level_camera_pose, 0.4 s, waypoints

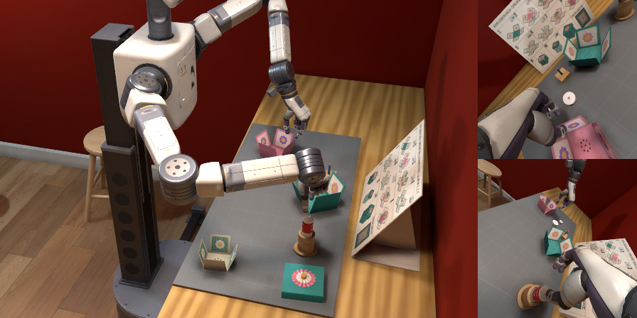R 198 952 1216, 4 100 0, 25 -1 97, 42, tips 15 18 124, 23 75 125, 6 76 125, -10 40 66, -21 39 60. L 197 1002 1677, -18 98 7, -85 -19 49, 10, tips 15 -29 124, 15 -65 125, 6 -44 74, -10 -40 66, -22 -39 59. Base. Camera 1123, 0 55 83, 100 -1 0
R549738554504600500525499597042t500500500i500500500m500500500r500500500l500500500 L549750669482598507415481549010t500500500i500500500m500500500r500500500l500500500 B500500500

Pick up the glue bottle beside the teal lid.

R551738549503600499525500597042t500499500m500499500 L550752668486599507412484545010t501500500i499500500m500499500r499500500l500500501
